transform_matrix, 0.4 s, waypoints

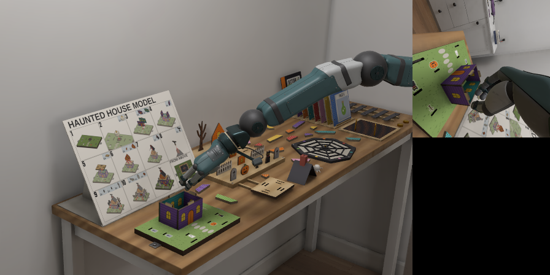R 735 -484 904, 7 -59 -81, 100 3 6, 14, tips 15 32 125, 21 61 125, 5 62 125. Base. Camera 1927 517 1620, -73 -58 -35, -63 77 3
matrix: 0.008 0.998 0.066 0.735 0.807 0.032 -0.589 -0.484 -0.590 0.058 -0.805 0.904; gripper: 0.014; thumb: 0.015 0.032 0.125; index: 0.021 0.061 0.125; middle: 0.005 0.062 0.125
base: 0.000 0.000 0.000

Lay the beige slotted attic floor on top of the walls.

matrix: 0.008 0.998 0.063 0.735 0.808 0.031 -0.588 -0.484 -0.589 0.055 -0.806 0.916; thumb: 0.015 0.033 0.125; index: 0.021 0.061 0.126
